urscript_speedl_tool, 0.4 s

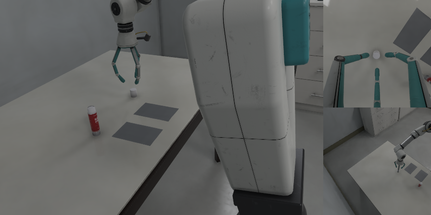R -154 474 1086, 0 100 0, -42 0 -91, 57, tips 0 -35 199, 30 17 200, -30 18 200. Base. Camera 1194, -3 50 87, 100 6 0

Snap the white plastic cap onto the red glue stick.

speedl(in_tool([-0.001, -0.002, 0.088, 0.00, 0.00, 0.00]), a=5)
rq_move(200)
set_thumb([0.000, 0.014, -0.001])
set_index([-0.015, -0.009, -0.003])
set_middle([0.017, -0.010, -0.003])
set_base([0.000, 0.000, 0.000])
